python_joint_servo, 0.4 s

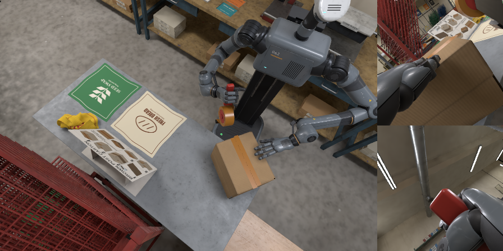R joints -21 24 10 131 144 -63 -8, 351 -126 408, -33 91 26, 84 16 52, 11, tips 18 6 123, 24 35 76, 6 33 74, -12 29 71. L joints 1 70 -40 134 25 -27 27, 451 132 167, 22 -21 -95, -68 66 -31, 28, tips 58 -103 73, 33 -143 96, 6 -153 101, -22 -145 97. Torso joints 756. Base. Camera 1022 -149 1299, -40 -13 -91, -45 89 7
right.servo_j([-0.365, 0.413, 0.179, 2.284, 2.511, -1.100, -0.142])
right.gripper.move(0.011)
right.move_thumb(0.018, 0.006, 0.123)
right.move_index(0.024, 0.035, 0.076)
right.move_middle(0.006, 0.033, 0.074)
right.move_ring(-0.012, 0.029, 0.071)
left.servo_j([0.013, 1.215, -0.701, 2.334, 0.442, -0.463, 0.465])
left.gripper.move(0.028)
left.move_thumb(0.058, -0.103, 0.073)
left.move_index(0.033, -0.143, 0.096)
left.move_middle(0.006, -0.153, 0.101)
left.move_ring(-0.022, -0.145, 0.097)
torso.move(0.756)
base.move(0.000, 0.000, 0.000)

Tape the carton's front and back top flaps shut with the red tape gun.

right.servo_j([-0.321, 0.376, 0.196, 2.263, 2.481, -1.022, -0.161])
right.move_thumb(0.019, 0.006, 0.123)
right.move_index(0.024, 0.034, 0.072)
right.move_middle(0.006, 0.034, 0.072)
right.move_ring(-0.012, 0.029, 0.069)
left.servo_j([0.002, 1.315, -0.681, 2.411, 0.501, -0.467, 0.472])
left.gripper.move(0.023)
left.move_index(0.033, -0.143, 0.097)
left.move_middle(0.006, -0.143, 0.111)
left.move_ring(-0.022, -0.144, 0.098)
